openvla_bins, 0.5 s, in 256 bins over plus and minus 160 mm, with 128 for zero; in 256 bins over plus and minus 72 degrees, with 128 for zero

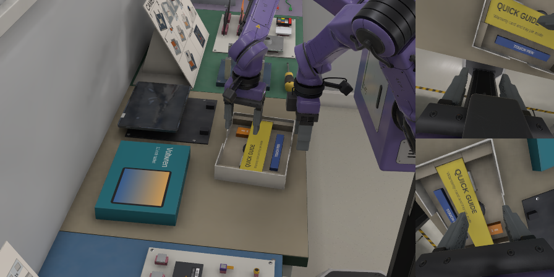R 89 -34 1540, -3 83 56, -95 -20 25, 63. L 224 -3 1439, -3 83 55, 6 -55 83, 59. Base. Camera 919, 3 -83 -55

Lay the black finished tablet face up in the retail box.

128 128 128 128 128 128 170 128 128 128 128 128 128 160 186 122 107
